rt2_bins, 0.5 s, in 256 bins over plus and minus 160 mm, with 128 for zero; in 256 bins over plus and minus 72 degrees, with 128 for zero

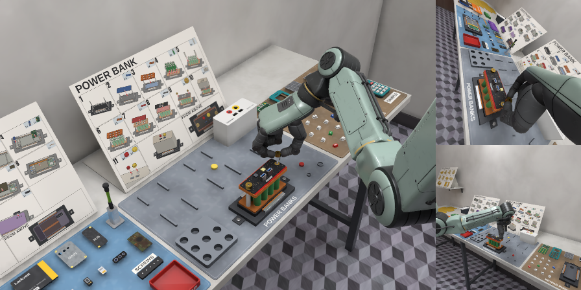R 541 -121 927, 1 0 -100, 58 81 1, 3, tips 23 39 128, 24 69 130, 8 53 78, -13 50 69. Base. Camera -53 497 1665, 62 -46 -64, -62 -79 -3

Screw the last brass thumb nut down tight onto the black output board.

0 127 128 126 129 127 128 255 128 128 128 128 128 128 128 128 128 128 128 128 128 128 128
